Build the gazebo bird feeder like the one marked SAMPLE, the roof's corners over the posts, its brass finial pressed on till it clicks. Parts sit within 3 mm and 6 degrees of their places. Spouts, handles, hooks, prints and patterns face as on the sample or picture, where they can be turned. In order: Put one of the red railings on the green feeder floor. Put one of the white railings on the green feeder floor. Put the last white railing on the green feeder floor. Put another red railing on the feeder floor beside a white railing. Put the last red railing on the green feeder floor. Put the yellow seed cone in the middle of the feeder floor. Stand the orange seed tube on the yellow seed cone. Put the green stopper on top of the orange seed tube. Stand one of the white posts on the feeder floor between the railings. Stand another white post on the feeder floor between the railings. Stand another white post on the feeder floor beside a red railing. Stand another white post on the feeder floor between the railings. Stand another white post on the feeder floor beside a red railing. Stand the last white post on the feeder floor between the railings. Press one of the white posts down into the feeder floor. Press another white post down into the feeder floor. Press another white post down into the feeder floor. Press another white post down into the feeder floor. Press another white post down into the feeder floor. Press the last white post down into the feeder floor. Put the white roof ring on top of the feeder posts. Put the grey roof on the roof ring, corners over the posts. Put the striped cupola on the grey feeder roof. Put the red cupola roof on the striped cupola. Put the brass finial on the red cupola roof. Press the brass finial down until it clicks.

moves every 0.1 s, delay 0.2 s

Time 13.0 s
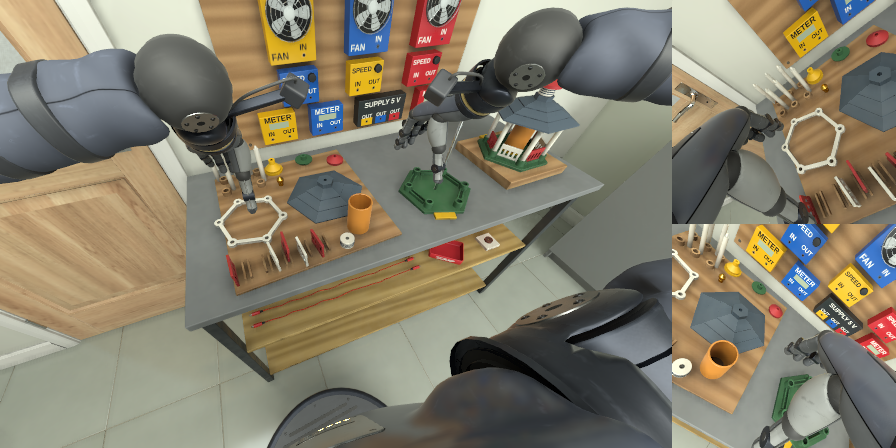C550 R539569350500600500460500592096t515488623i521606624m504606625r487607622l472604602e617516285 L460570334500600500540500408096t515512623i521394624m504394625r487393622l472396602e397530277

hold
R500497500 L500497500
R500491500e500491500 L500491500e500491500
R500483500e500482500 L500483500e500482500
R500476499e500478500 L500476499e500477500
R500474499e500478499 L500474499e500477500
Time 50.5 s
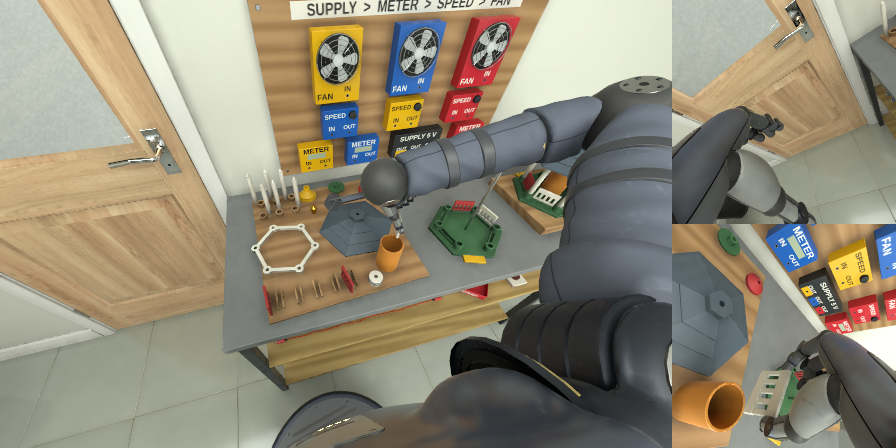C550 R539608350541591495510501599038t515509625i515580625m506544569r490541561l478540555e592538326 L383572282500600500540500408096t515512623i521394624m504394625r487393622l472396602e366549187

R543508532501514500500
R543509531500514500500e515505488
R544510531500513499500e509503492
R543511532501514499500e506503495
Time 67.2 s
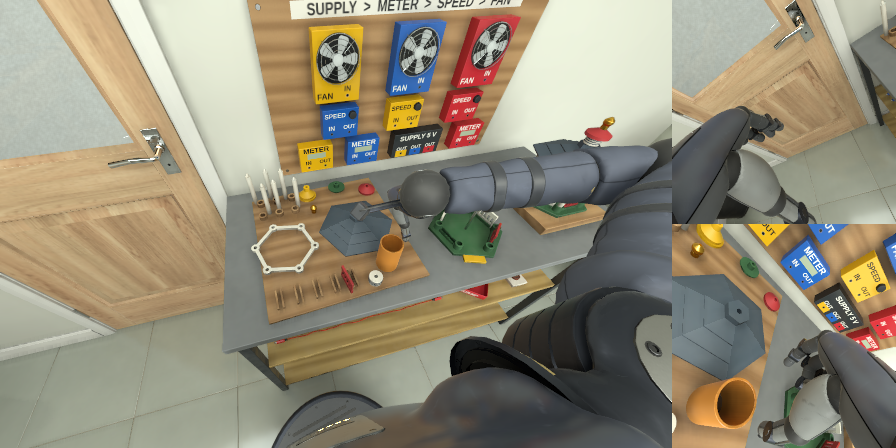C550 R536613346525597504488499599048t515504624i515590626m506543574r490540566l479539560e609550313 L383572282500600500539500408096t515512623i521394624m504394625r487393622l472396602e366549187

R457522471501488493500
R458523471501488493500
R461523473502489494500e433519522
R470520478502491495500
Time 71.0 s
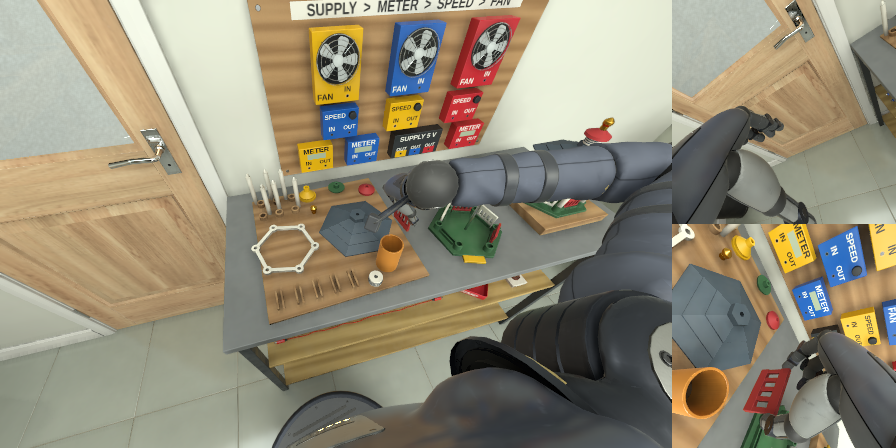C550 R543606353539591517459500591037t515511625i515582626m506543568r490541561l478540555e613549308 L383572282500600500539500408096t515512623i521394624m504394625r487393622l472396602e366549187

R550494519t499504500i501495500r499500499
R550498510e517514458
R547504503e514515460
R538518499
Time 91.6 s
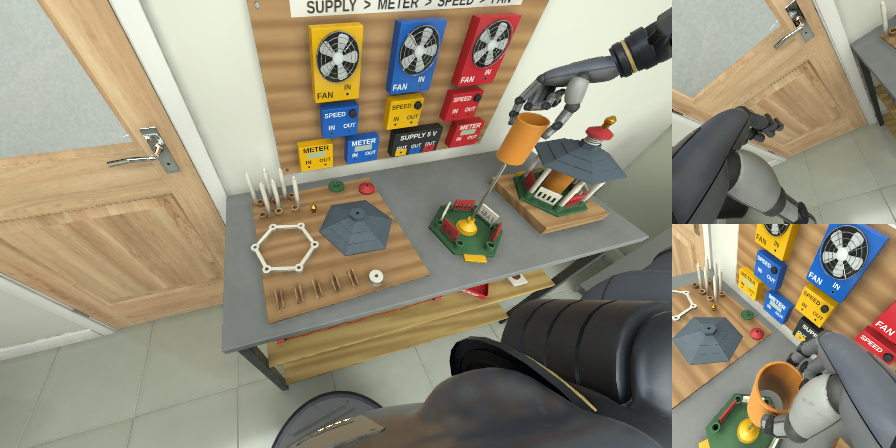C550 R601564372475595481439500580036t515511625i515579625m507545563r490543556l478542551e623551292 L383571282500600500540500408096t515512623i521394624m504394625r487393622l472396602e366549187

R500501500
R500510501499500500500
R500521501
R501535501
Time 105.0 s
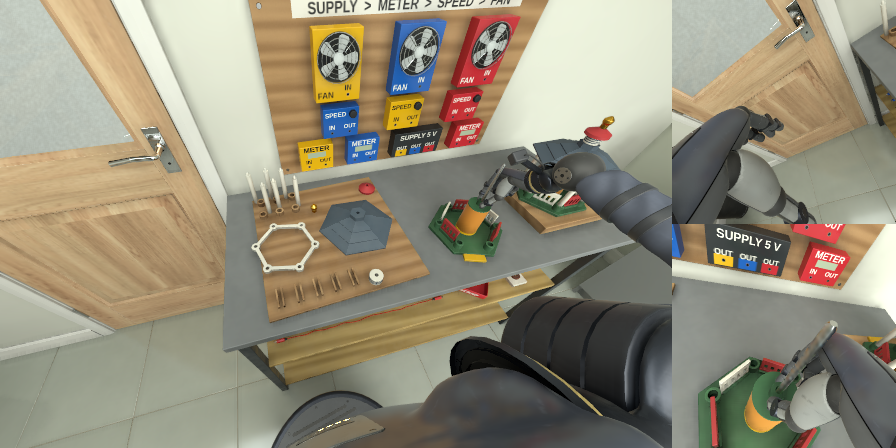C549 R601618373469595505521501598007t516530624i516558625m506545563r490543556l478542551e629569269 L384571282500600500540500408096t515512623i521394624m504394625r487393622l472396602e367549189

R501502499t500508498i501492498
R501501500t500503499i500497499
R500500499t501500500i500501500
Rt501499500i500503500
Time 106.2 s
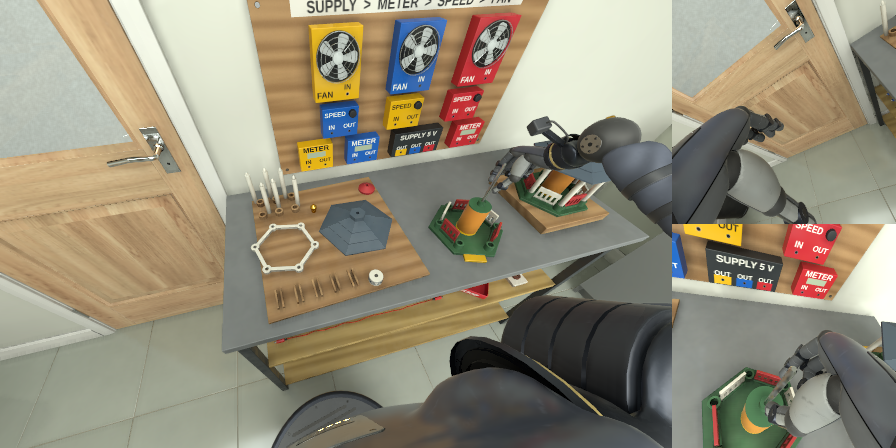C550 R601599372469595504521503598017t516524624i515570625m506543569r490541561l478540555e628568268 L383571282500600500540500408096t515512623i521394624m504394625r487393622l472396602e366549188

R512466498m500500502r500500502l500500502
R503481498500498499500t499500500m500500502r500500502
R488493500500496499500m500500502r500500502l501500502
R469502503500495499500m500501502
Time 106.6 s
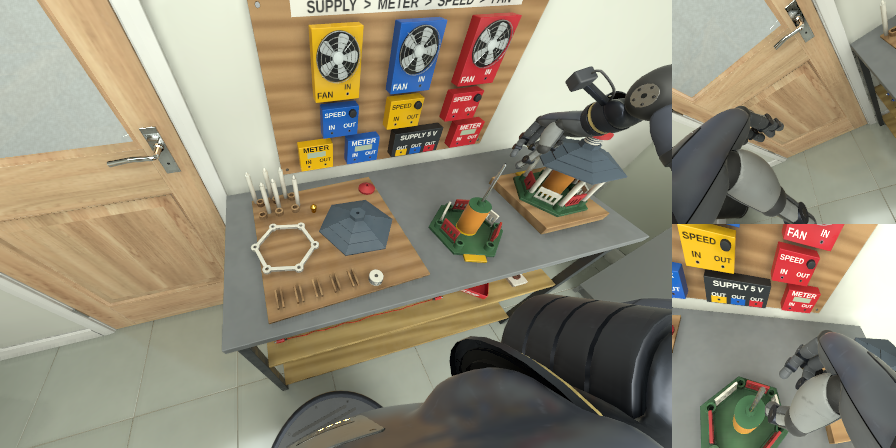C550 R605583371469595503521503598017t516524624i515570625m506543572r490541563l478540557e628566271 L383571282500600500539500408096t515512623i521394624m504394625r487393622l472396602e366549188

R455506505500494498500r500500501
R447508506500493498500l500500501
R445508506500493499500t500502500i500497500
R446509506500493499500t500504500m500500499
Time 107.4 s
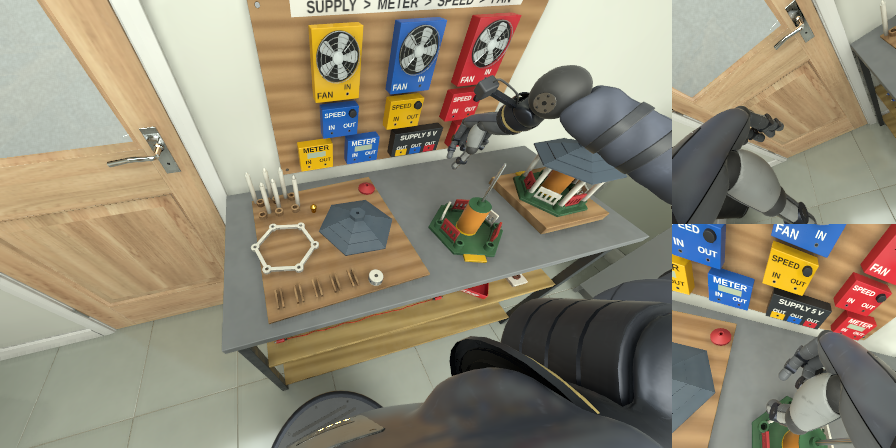C550 R567587375474597498502503600014t515527624i515568625m506543574r490541566l478539560e626556285 L383571282500600500540500408096t515512623i521394624m504394625r487393622l472396602e366549188

R446509506501493499500
R446509505500493499500e476479535
R446509506500494498500
R446507507501494498500
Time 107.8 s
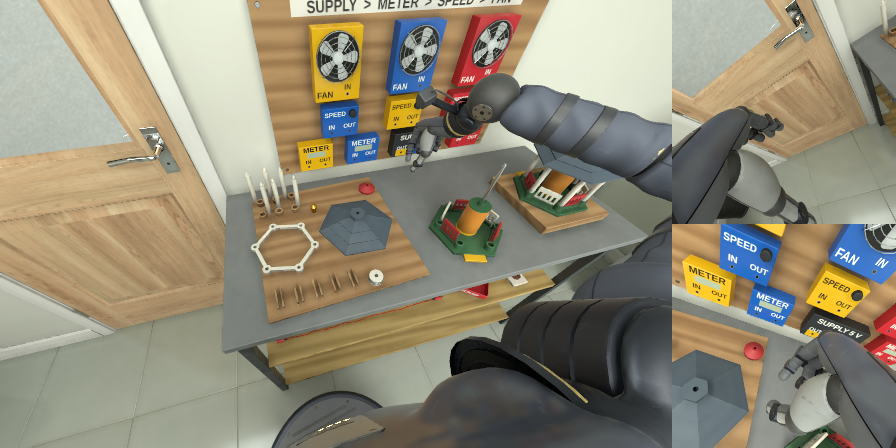C550 R544591378476597496492502600014t515526624i515567625m506543574r490541566l478539560e619549299 L383571282500600500540500408096t515512623i521394624m504394625r487393622l472396602e366549188

R446510506501494499500
R446509506501494499500
R446509506501494499500e460488531
R446509506501493499500e458488528
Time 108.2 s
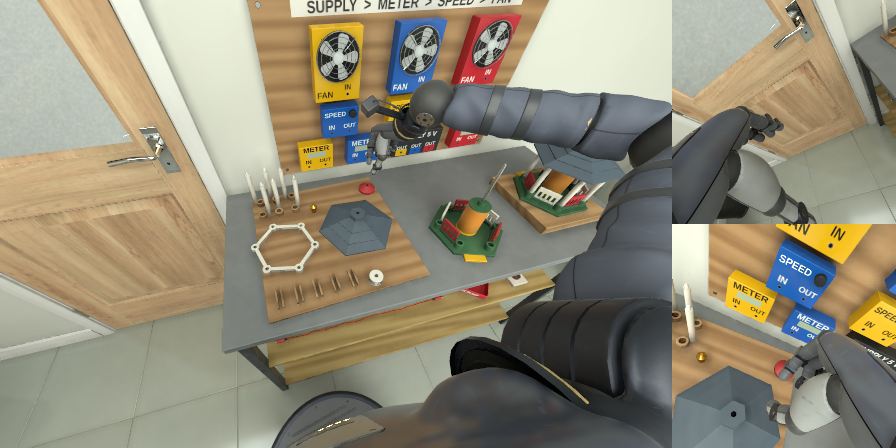C550 R520595381479598494483502599014t515526624i515567625m506543574r490541566l478539560e606541316 L383571282500600500540500408096t515512623i521394624m504394625r487393622l472396602e366549188

R446509506501493499500e455492526
R446510505501494499500e455497523
R447510506501494499500e454500520
R447509506501494499500e450502518
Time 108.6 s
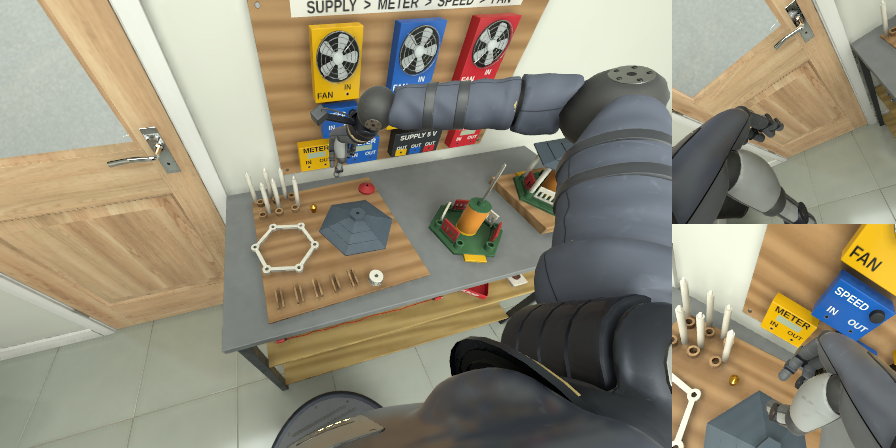C550 R497599384482598493473502596014t515526624i515567625m506543574r490541566l478539560e587536329 L383571282500600500540500408096t515512623i521394624m504394625r487393622l472396602e366549188

R446509506502494499500e451503514
R446510506502494499500e449505511
R447511506501494499500
R448511506501494499500
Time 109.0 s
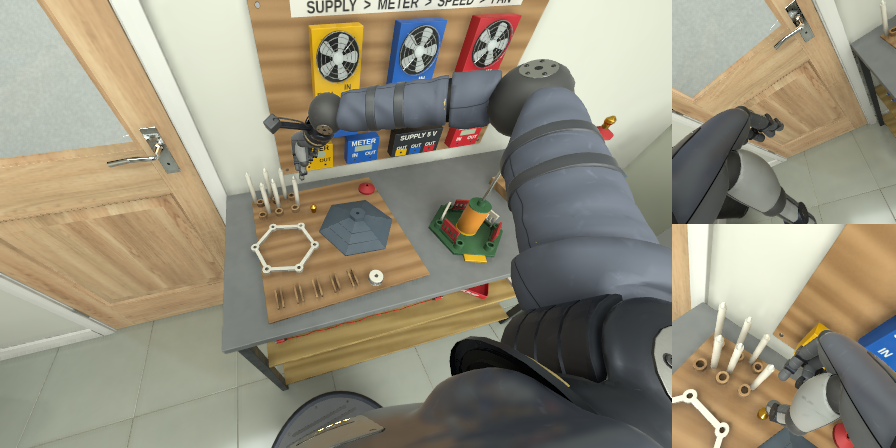C550 R473603387485599493464501593014t515526624i515567625m506543574r490541566l478539560e566537337 L383571282500600500540500408096t515512623i521394624m504394625r487393622l472396602e366549188

R450511505501494499500
R462510504501495500500
R475508503501497500500
R489505502
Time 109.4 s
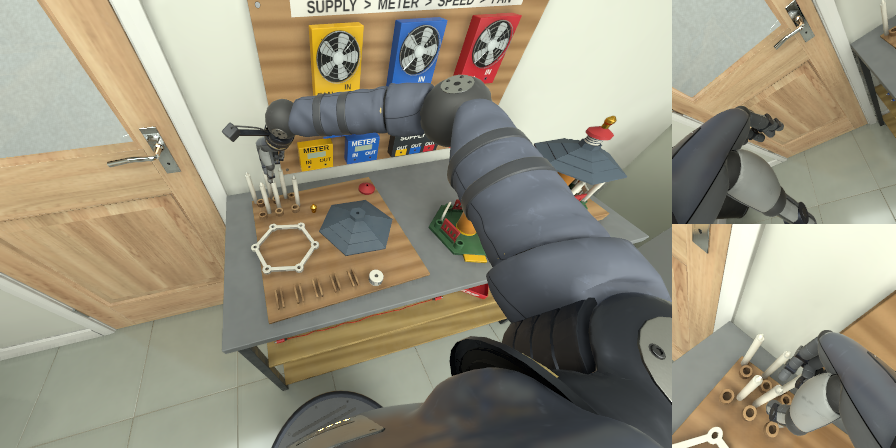C550 R451608389488599492456501590014t515526624i515567625m506543574r490541566l478539560e543542339 L383571282500600500540500408096t515512623i521394624m504394625r487393622l472396602e366549188

hold
hold
hold
R501505500501499500500
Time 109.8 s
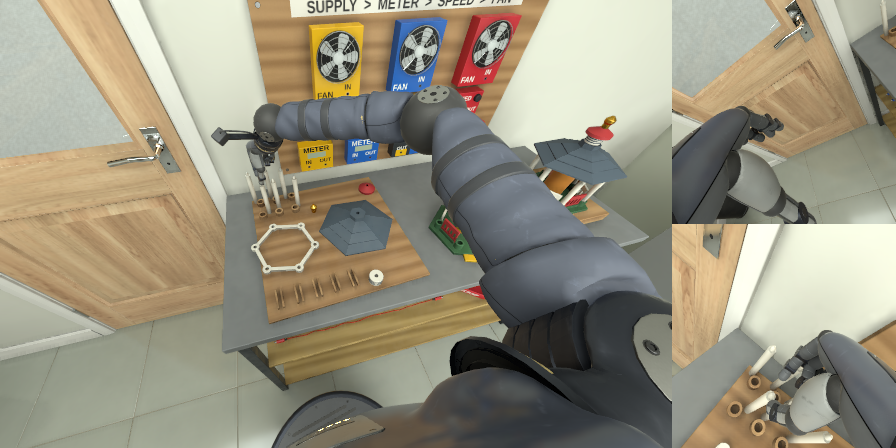C550 R447610390488599493454501589014t515526624i515567625m506543574r490541566l478539560e536545339 L383571282500600500539500408096t515512623i521394624m504394625r487393622l472396602e366549188

R501510500e500502500
R501514500501500500500e498503500
R501513501
R500513500
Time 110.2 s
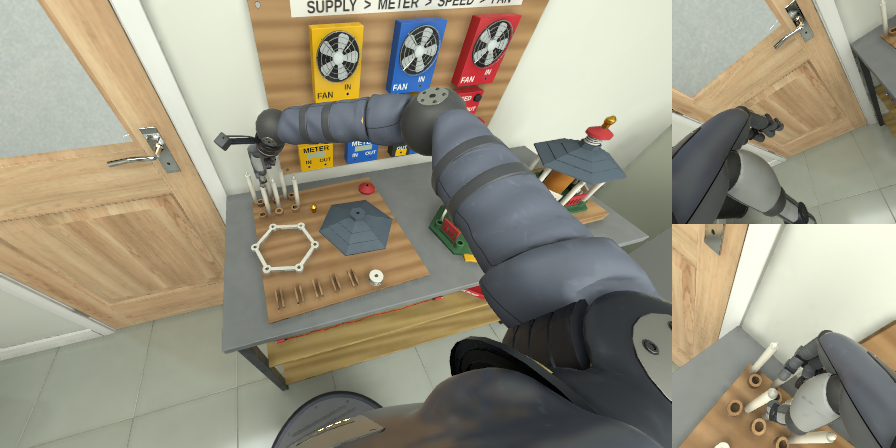C550 R447612390488599494453500588014t515526624i515567625m506543574r490541566l478539560e536546339 L383571282500600500539500408096t515512623i521394624m504394625r487393622l472396602e366549188

R500511500t500504500i500497500
R500507499t500505500i500496500
R500504500i500496500
Rt500504500i500496500
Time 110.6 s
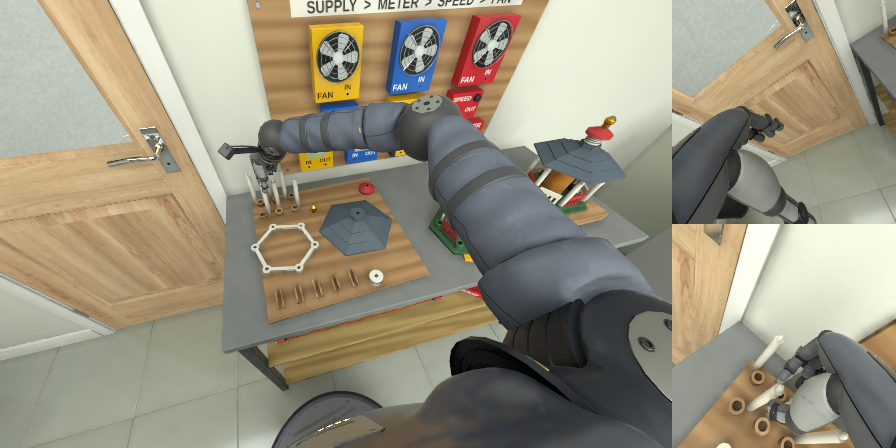C550 R447618390488599494454499589013t515527624i515567625m506543574r490541566l478539560e535548339 L383571282500600500540500408096t515512623i521394624m504394625r487393622l472396602e366549188

Rt500504500i500495500
Rt500504500i500495500
Rt500504500i500495500
Rt500502499i500497499
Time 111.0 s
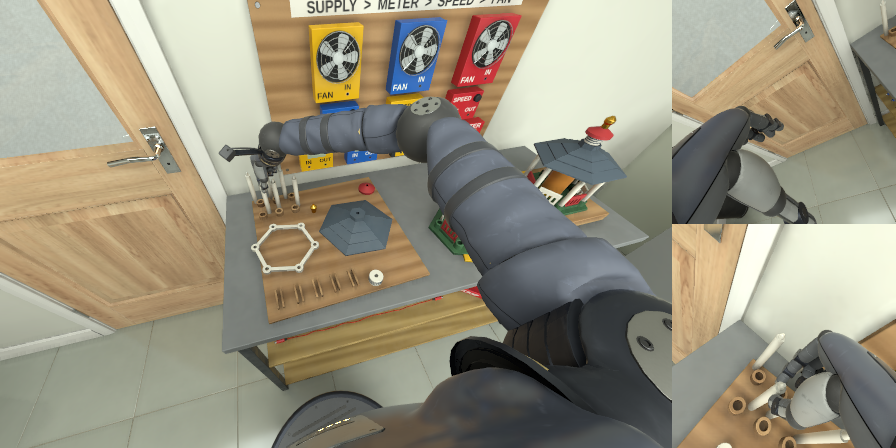C550 R447619390488599494454500589005t515533624i516561625m506543575r490541566l478539560e535549339 L383571282500600500540500408096t515512623i521394624m504394625r487393622l472396602e366549188

Rt501505498i501495498m500500497r500500498l501500498
Rr500500497
Rt501507498i501494498m500500497l501500497
R500498500m500500497r500500497
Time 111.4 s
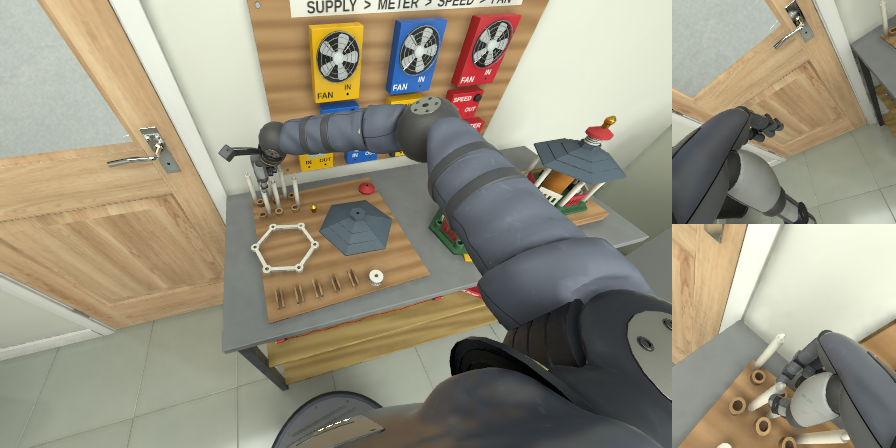C550 R447619390488599494454499589003t515534624i516559625m506544573r490541564l479539558e535549339 L383571282500600500540500408096t515512623i521394624m504394625r487393622l472396602e366549188

R500489499m500500497r500500497l500500498
R501476499t500506499m500500497l500500498
R501461500e505479499
R500450500m500500497r500501498l500501498e504474498
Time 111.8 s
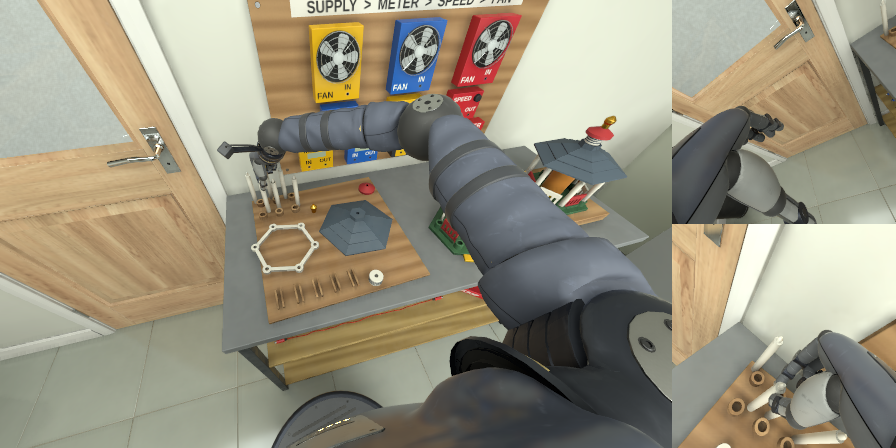C550 R447617390488599494454499589002t515534624i516559625m506544570r490541561l479539556e536548339 L383571282500600500540500408096t515512623i521394624m504394625r487393622l472396602e366549188

R500445500e504474497
R502445500e505475496
R510453501e511478497
R521462501e521482498
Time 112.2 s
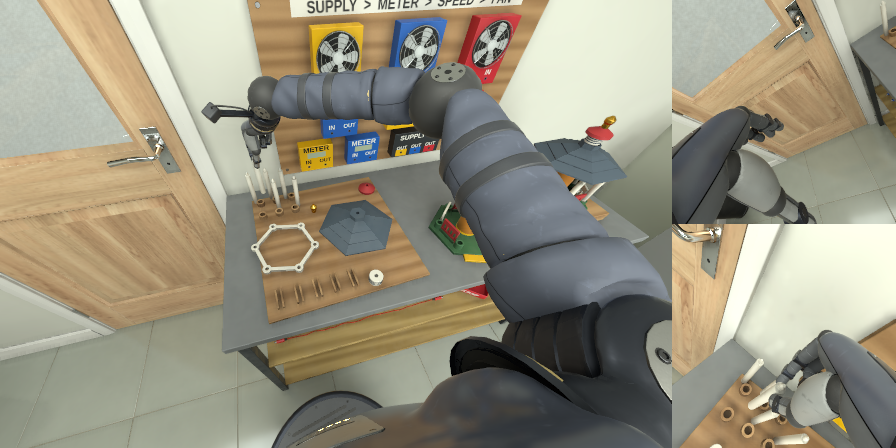C550 R447594390488599495454499589003t515534624i516559625m506544566r490541559l479540553e538538338 L383571282500600500539500408096t515512623i521394624m504394625r487393622l472396602e366549188

R536472503e534487499
R548480504e544491498
R554487505e549495496
R556493505e550500494
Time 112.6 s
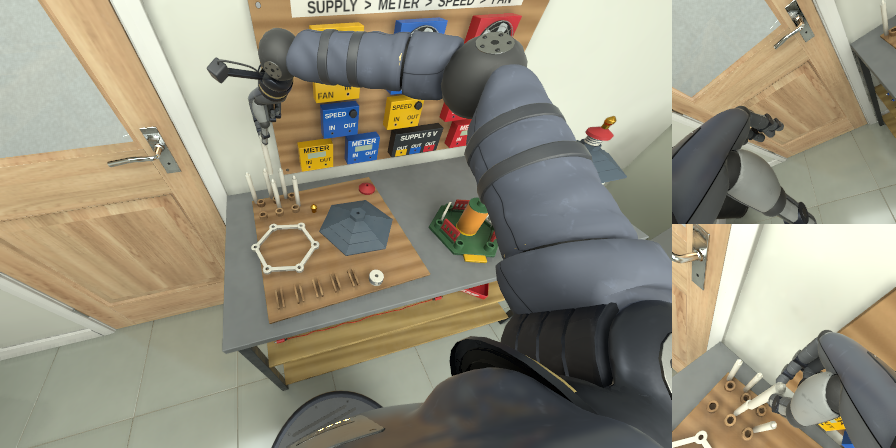C550 R459579391488599495454499589002t515534624i516559625m506544566r490541559l479540553e547530337 L384571282500600500539500408096t515512623i521394624m504394625r487393622l472396602e366549188

R556497505e549504492
R556500504e546505490
R556501504e545507487
R556502505e543509485
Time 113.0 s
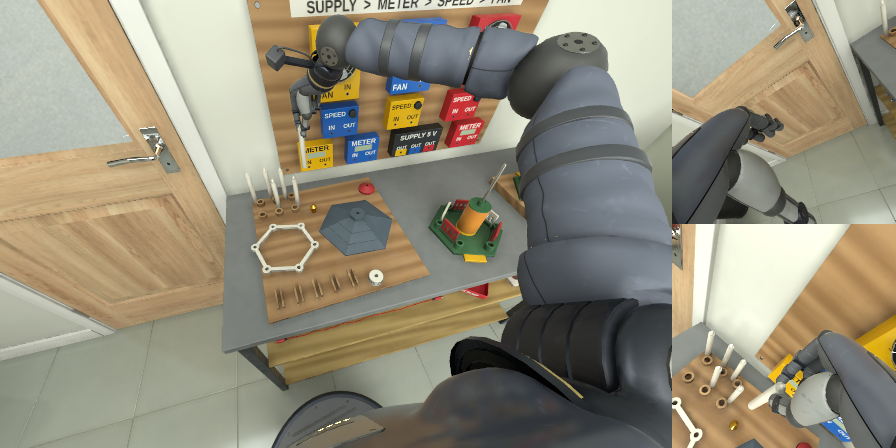C550 R483576393488599495454499589002t515534624i516559625m506544566r490541559l479540553e568529335 L383571282500600500539500408096t515512623i521394624m504394625r487393622l472396602e366549188

R556503505e540510484
R556503505e537510483
R556503505e535511481
R555504504e532511480
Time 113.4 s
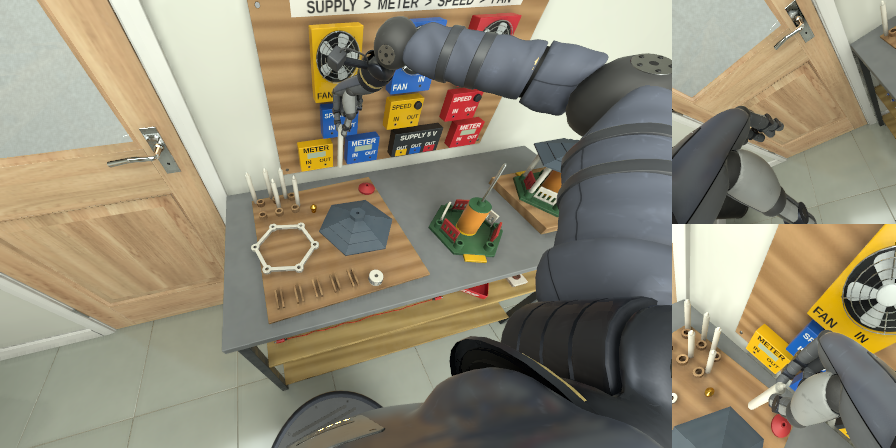C550 R507577394488599494454499589002t515534624i516559625m506544566r490541559l479540553e587533328 L383571282500600500539500408096t515512623i521394624m504394625r487393622l472396602e366549188

R555504504
R556503504
R556504504
R556504503
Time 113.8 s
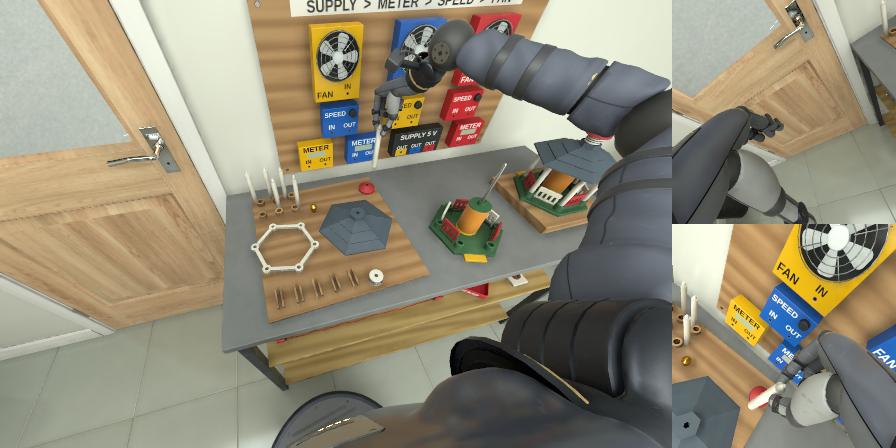C550 R531579396488599495454499589002t515534624i516559625m506544566r490541559l479540553e601538319 L383571282500600500540500408096t515512623i521394624m504394625r487393622l472396602e366549188

R556503501
R556504500
R556504498
R556504496t502507498i501495499
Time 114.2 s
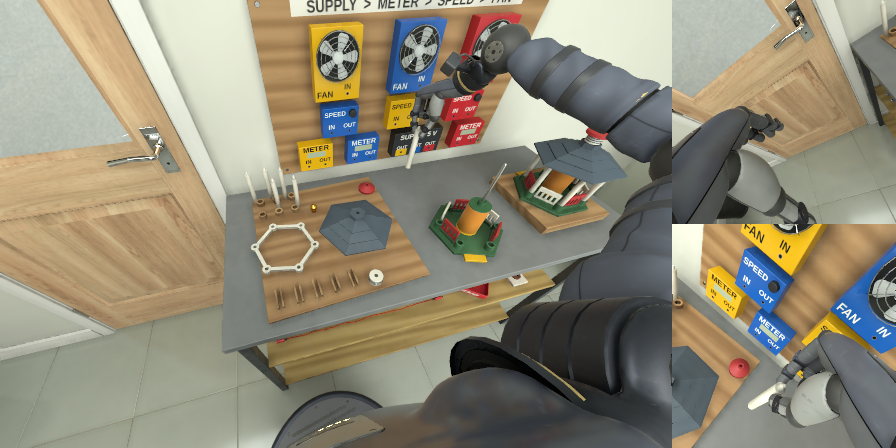C550 R556580396488599494454499589002t515534624i516559625m506544566r490541559l479540553e611543310 L383571282500600500539500408096t515512623i521394624m504394625r487393622l472396602e366549188

R555503494
R554503490
R553504485
R552504480t500506498i501493498
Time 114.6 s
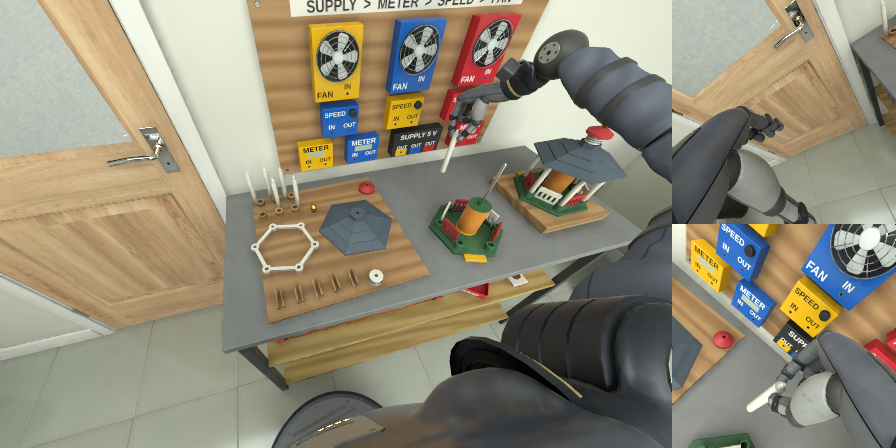C550 R580582394488599494454499589002t516535624i516559626m506544566r490541559l479540553e618548302 L383571282500600500539500408096t515512623i521394624m504394625r487393622l472396602e366549188

R549503474
R546503469
R545505467e511516471
R544507468e509517474 Le500498499
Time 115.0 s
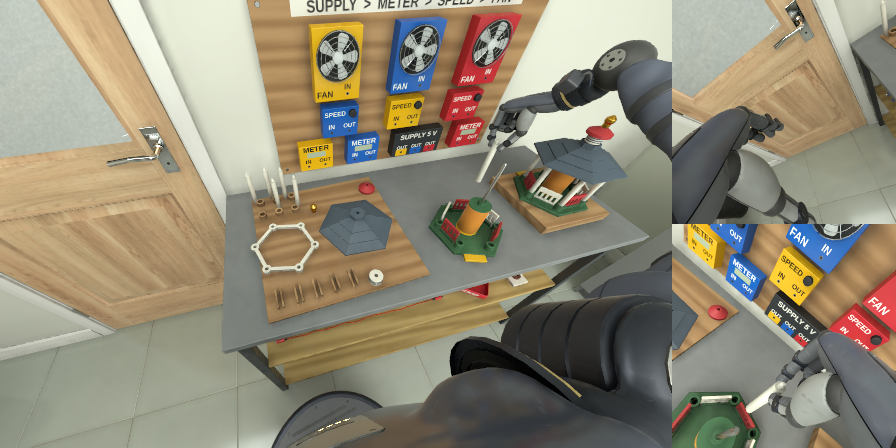C550 R602584384488599494454499589002t516535624i516559626m506544566r490541559l479540553e623552291 L383571282500600500539500408096t515512623i521394624m504394625r487393622l472396602e366549188

R537512474
R528519480
R516531489
R505538497
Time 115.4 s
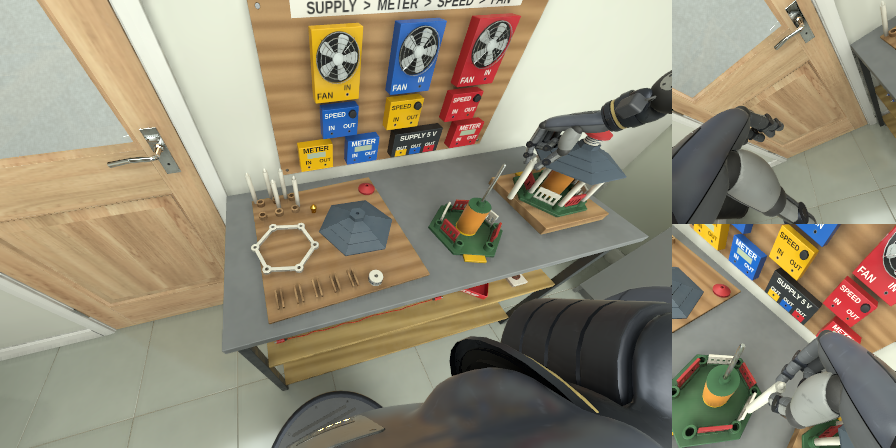C550 R619588371488599495454499589002t516535624i516559626m506544566r490541559l479540553e627559279 L383571282500600500539500408096t515512623i521394624m504394625r487393622l472396602e366549188

R500536500
R499527500
R500514500
hold
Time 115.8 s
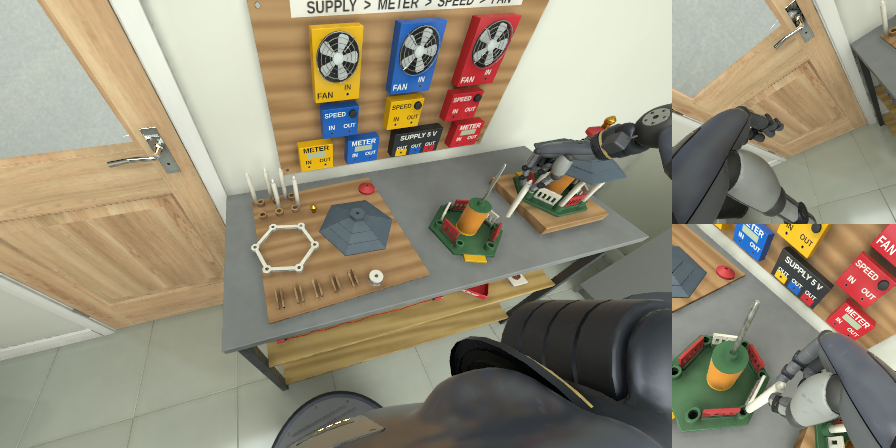C550 R622603369488599494454500589002t516535624i516559626m506544566r490541559l479540553e628561275 L383571282500600500539500408096t515512623i521394624m504394625r487393622l472396602e366549187

hold
R499499500
R499500500501500500500
R501505499503500501500
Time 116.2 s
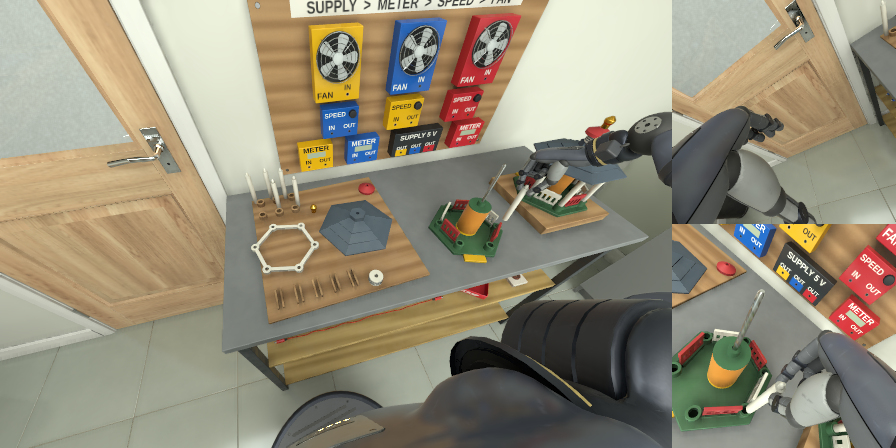C550 R622605369488599494454500589002t516535624i516559626m506544566r490541559l479540553e628561275 L383571282500600500540500408096t515512623i521394624m504394625r487393622l472396602e366549188

R502511499504500502500e500509494
R501515499503500502500
R500515500
R500510500
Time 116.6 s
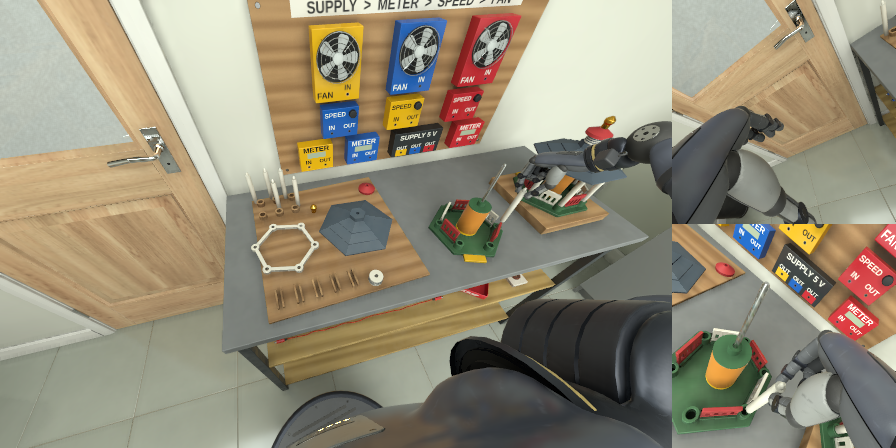C550 R622608369486599498454495589002t516535624i516559626m506544566r490541559l479540553e628563273 L383571282500600500539500408096t515512623i521394624m504394625r487393622l472396602e366549188

hold
hold
hold
R500503499
R500506499
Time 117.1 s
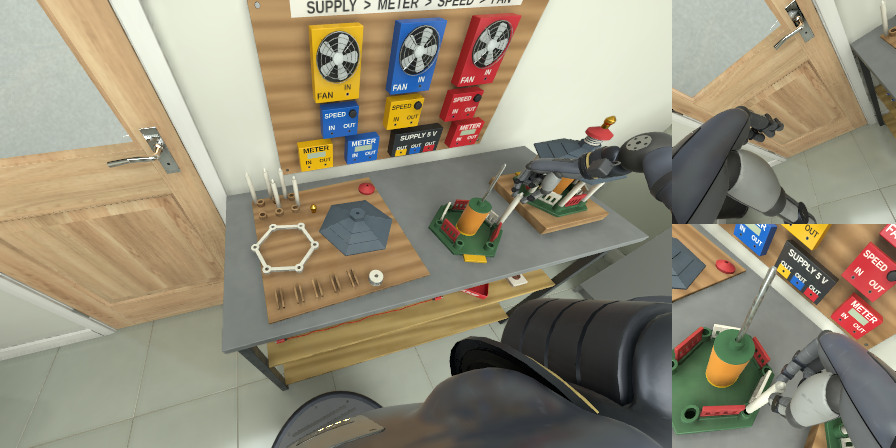C550 R622612369486599499454494588002t516535624i516559626m506544566r490541559l479540553e628564273 L383571282500600500539500408096t515512623i521394624m504394625r487393622l472396602e366549188

R500507500
R500505500
hold
hold
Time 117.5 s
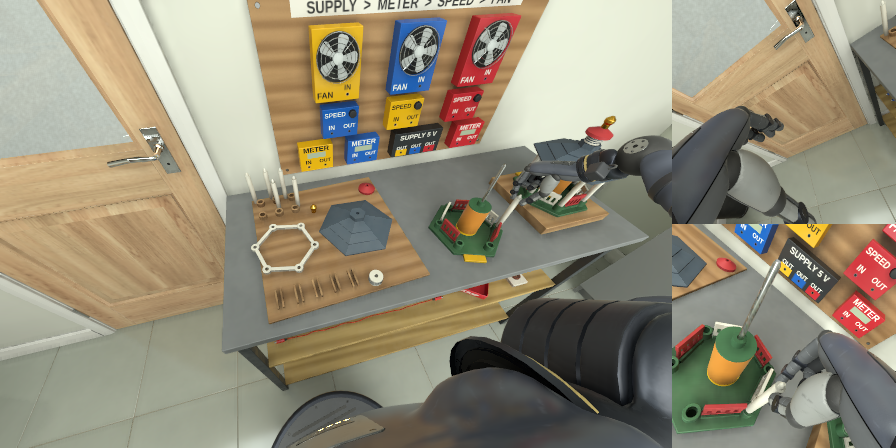C550 R622614369486599499454495588002t516535624i516559626m506544566r490541559l479540553e628564273 L383571282500600500539500408096t515512623i521394624m504394625r487393622l472396602e366549188

R500502500
hold
Rt500504499i500495498
R500500500t500501500i500498500
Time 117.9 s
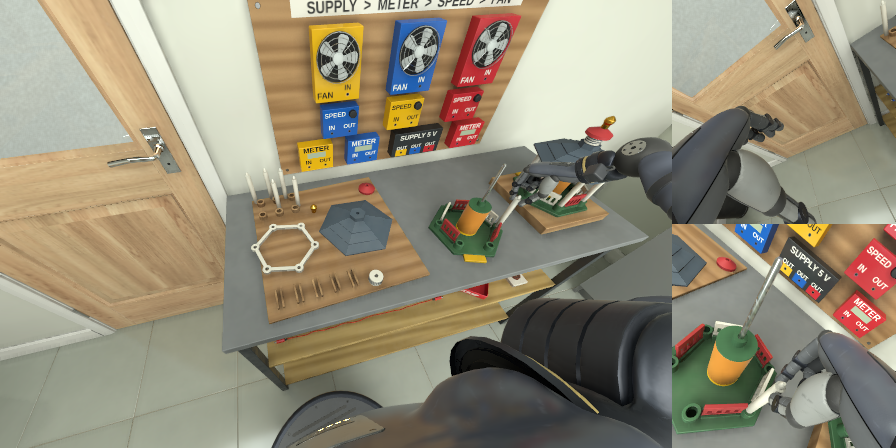C550 R622614369486599499454494588002t516535624i516559626m506544566r490541559l479540553e628564273 L383571282500600500539500408096t515512623i521394624m504394625r487393622l472396602e366549188

Rt500499500i500501500
R500500500t500498500i500502500
R500497500t500497500i500503500
R500488500t500496500i500504500
R499480501t500495500i499506500m500499503r500500502l500499502
R493478505t500496500m500498504l501498503
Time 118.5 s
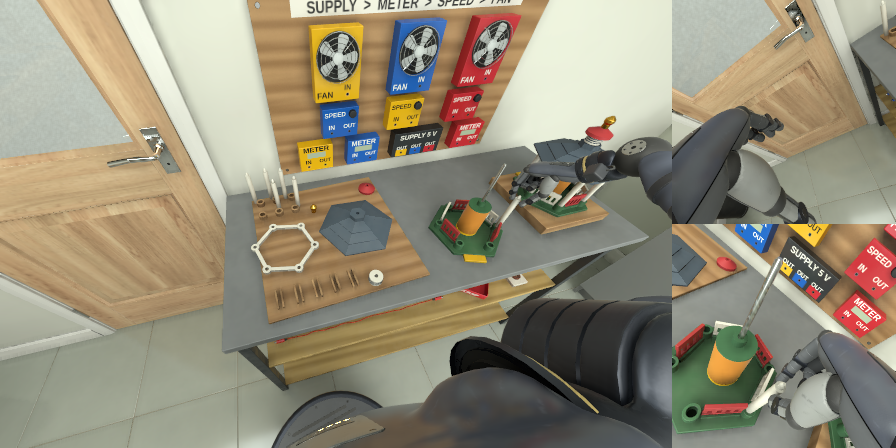C550 R622614369486599499454495588006t515532624i516561626m506544566r490541559l479540553e628564272 L383571282500600500540500408096t515512623i521394624m504394625r487393622l472396602e366549188

R486481511m500498504l501498503
R474487521499499500500m500500502r500500502l501499503
R463493529t500499500m500500502l500500502
R457497534500498500500m500500502r500500502
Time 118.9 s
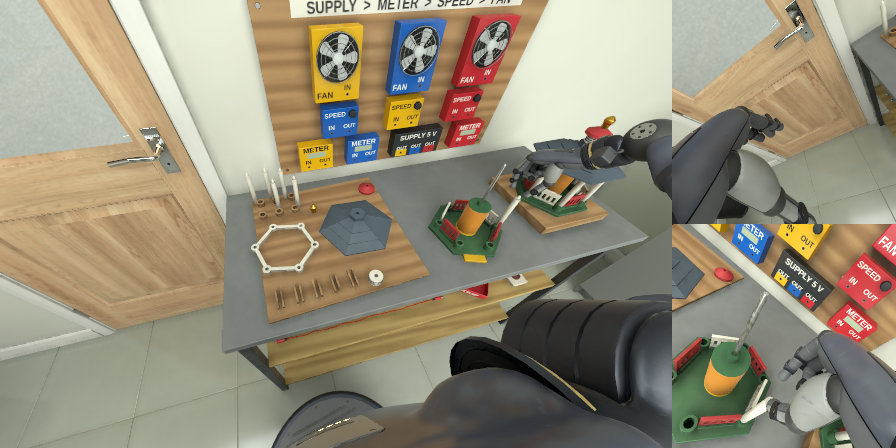C550 R619606372486599499454494588012t515527624i515567626m506542570r490541561l479539556e628562275 L383571282500600500540500408096t515512623i521394624m504394625r487393622l472396602e366549188

R456499533500498500500m500500502r500500502l500500501
R453500529l500500501
R451501524500499500500m500501501r500500502
R449502518500498500500m500501501l500501501
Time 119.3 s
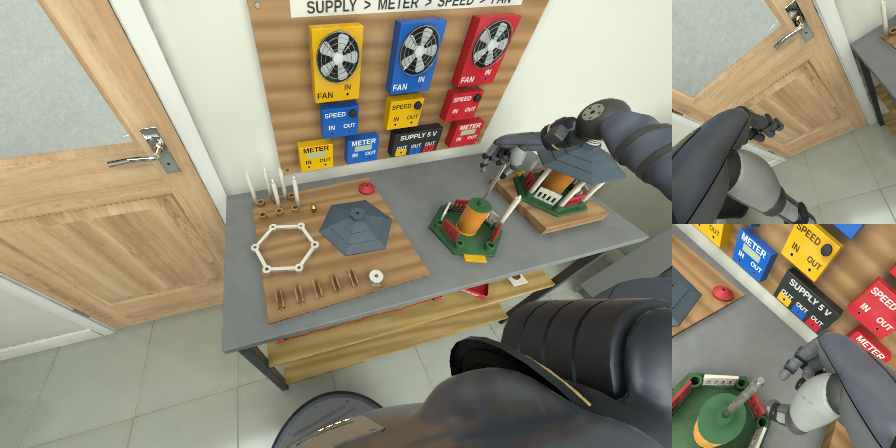C550 R604604383486599497452495587013t515527624i515568626m506542572r490541563l479538558e625555288 L383571282500600500540500408096t515512623i521394624m504394625r487393622l472396602e366549188

R447501514500498500500r500499501
R446501511m500501501r500499501
R446501508500499499500
R446501505500498499500e483488522
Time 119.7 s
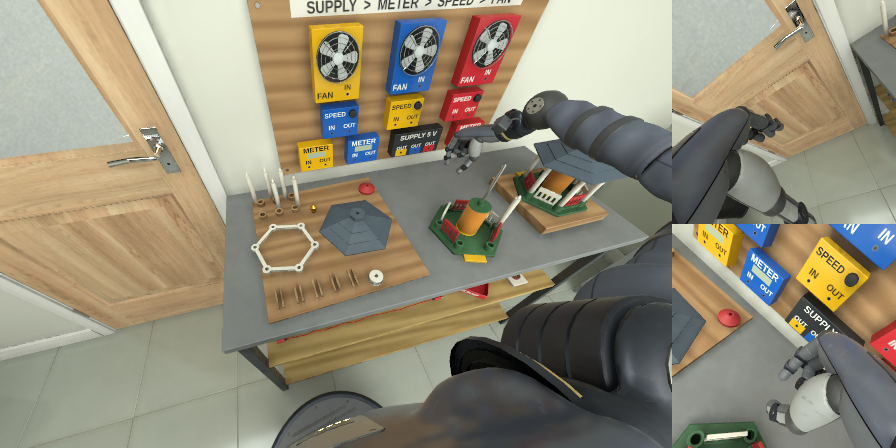C550 R580604394486599496449496586014t515527624i515568626m507543573r490541565l479539559e619550300 L383571282500600500540500408096t515512623i521394624m504394625r487393622l472396602e366549188

R445501503500498500500e481486523
R445500503
R446501501500499500500
R446502500499498500500
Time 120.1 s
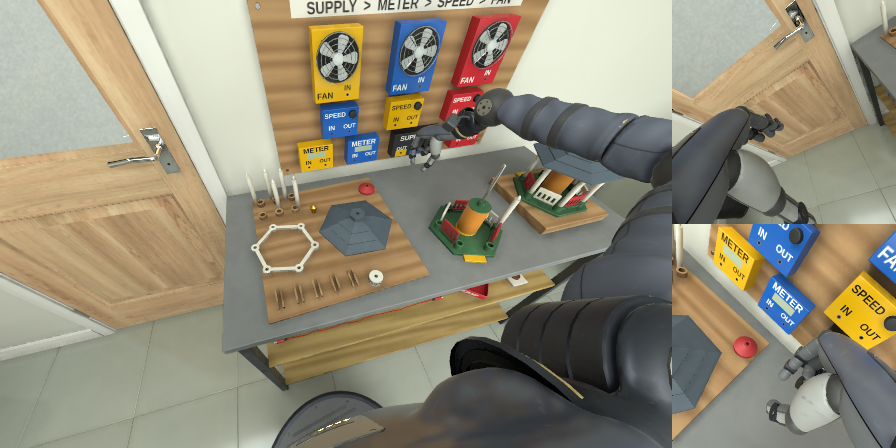C550 R556605397487599495447497585014t515527624i515568626m507543574r490540566l479539560e612545310 L383571282500600500540500408096t515512623i521394624m504394625r487393622l472396602e366549188

R445502499
R445501498500498500500
R445501497
R445501497500499500500
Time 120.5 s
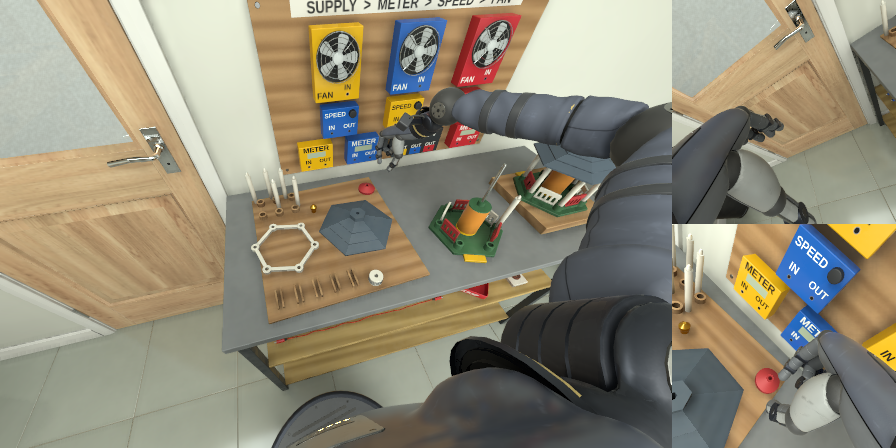C550 R535606398487599494446498584014t515527624i515568626m507543574r490540566l479539560e601541320 L383571282500600500540500408096t515512623i521394624m504394625r487393622l472396602e366549188

R445501497500499500500
R446501497500498500500
R446501497e459493517
R446502497500499500500
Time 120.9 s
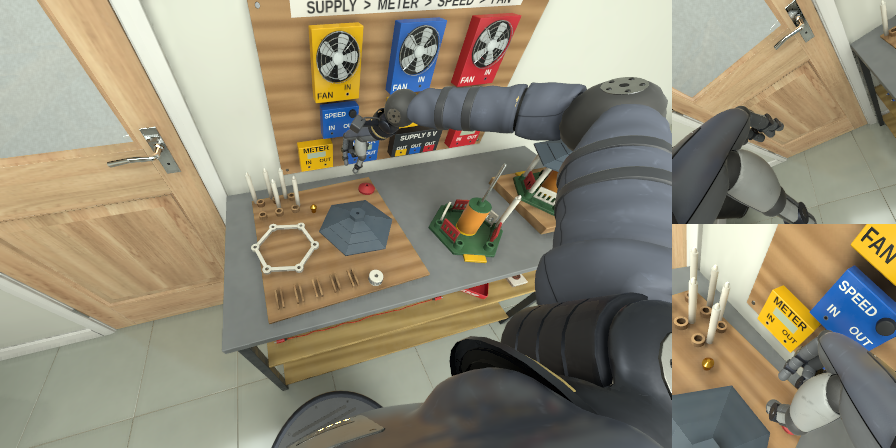C550 R508606397488599494444498583014t515527624i515568626m507543574r490540566l479539560e587539329 L383571282500600500540500408096t515512623i521394624m504394625r487393622l472396602e366549188

R445502497500498500500
R445503496
R446503497500499500500e451501509
R447503497500499500500e451502506
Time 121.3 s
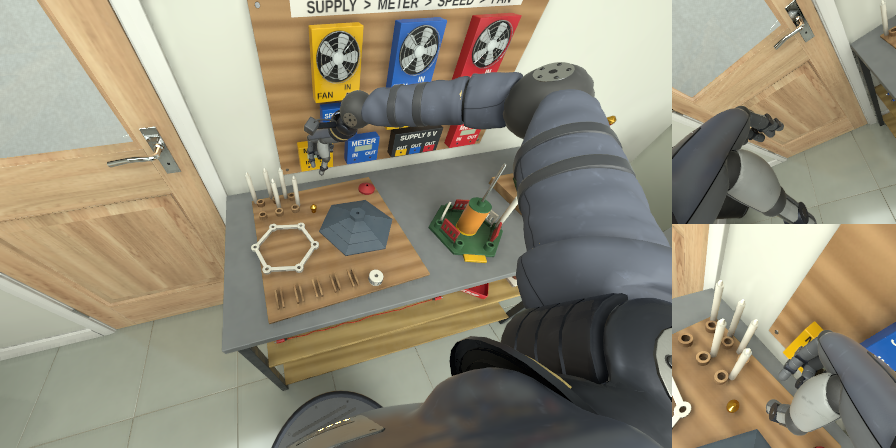C550 R485607396488599493441499581014t515527624i515568626m507543574r490540566l479539560e569537336 L383571282500600500540500408096t515512623i521394624m504394625r487393622l472396602e366549188

R450504497500498500500e455507503
R461505497e464508501
R474505498
R488503499500500500500
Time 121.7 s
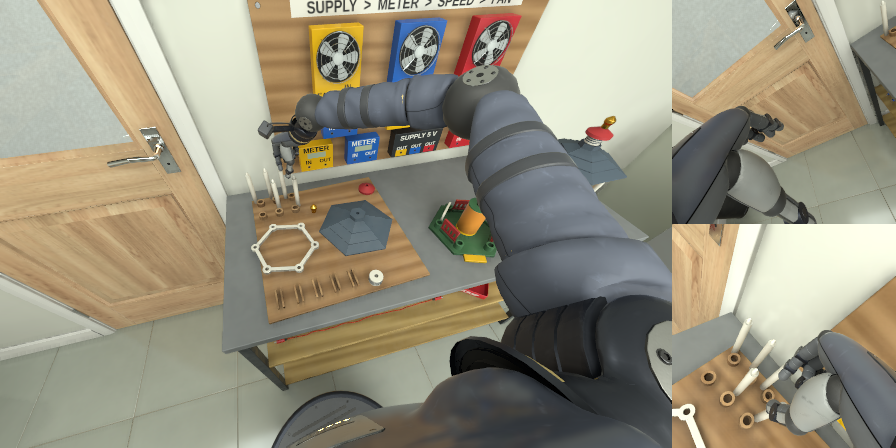C550 R462609395489599492440500580014t515527624i515568626m507543574r490540566l479539560e548539339 L384571282500600500539500408096t515512623i521394624m504394625r487393622l472396602e366549188

R497501500
hold
hold
R500505500
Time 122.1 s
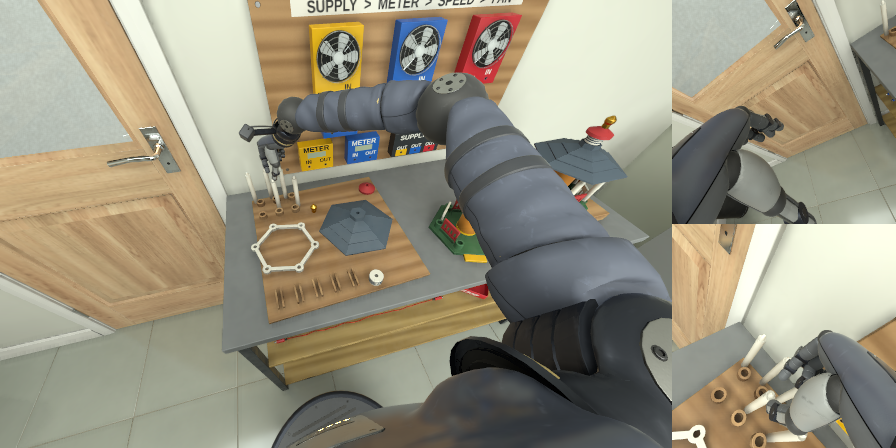C550 R454610394489599492439500579014t515527624i515568626m507543574r490540566l479539560e541541339 L383571282500600500540500408096t515512623i521394624m504394625r487393622l472396602e366549188

R501510500
R501513500
R501513501
R500513501
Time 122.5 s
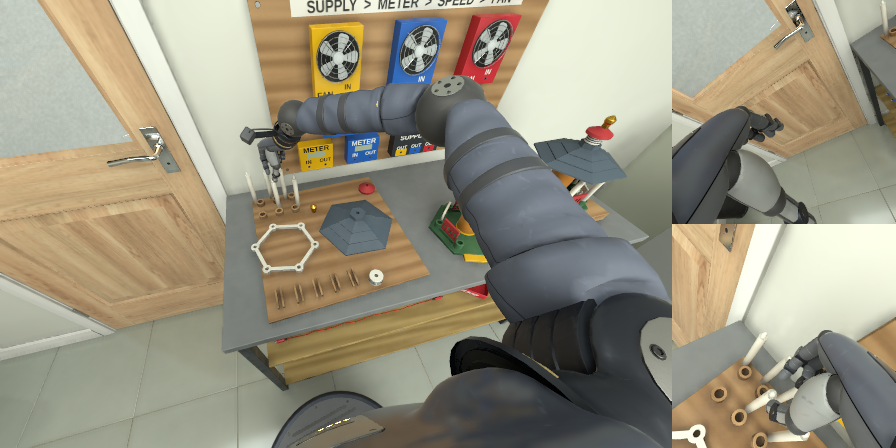C550 R454612394489599492439500579014t515527624i515568626m507543574r490540566l479539560e541542339 L383571282500600500539500408096t515512623i521394624m504394625r487393622l472396602e366549188

R500511500t500503500i500494499
R500507499t500504500i500493499
R500504500t500504500
Rt500504500i501496500
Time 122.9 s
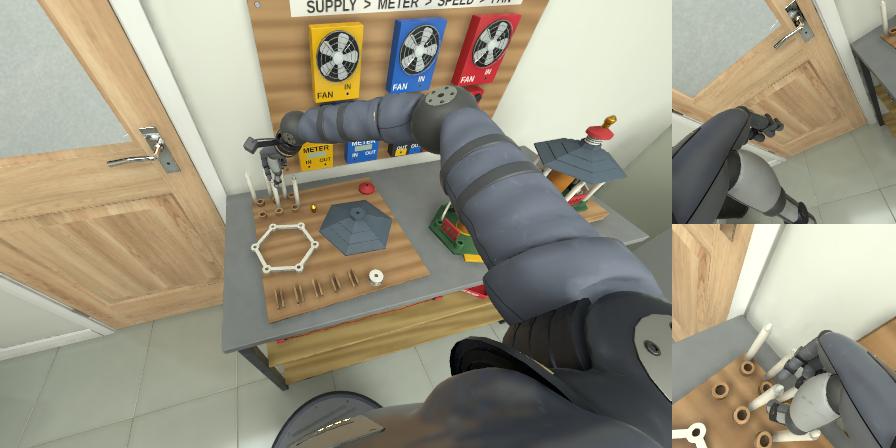C550 R454618394489599492439500579013t515527624i515566626m507543574r490540566l479539560e540545340 L383571282500600500540500408096t515512623i521394624m504394625r487393622l472396602e366549188

Rt500503500i501497500
Rt499504500i500496500
Rt500504500i500496500
Rt500502499i500498499
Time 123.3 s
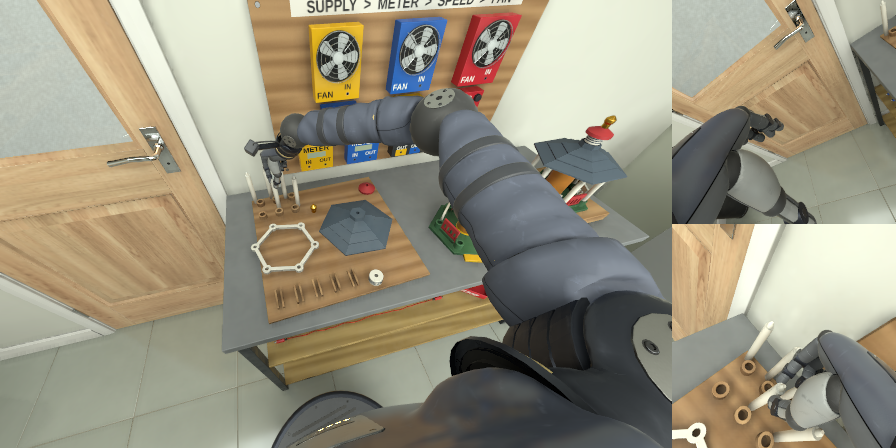C550 R454619394489599492439500579005t515532624i516560625m507543574r490540566l479539560e540546340 L383571282500600500540500408096t515512623i521394624m504394625r487393622l472396602e366549188

Rt501505498i501495498m500500497r500500497l500500498
Ri501496498l501500497
Rt501506499i501494499m500500497r500500497
R500494500m500500497r500500497l501500498
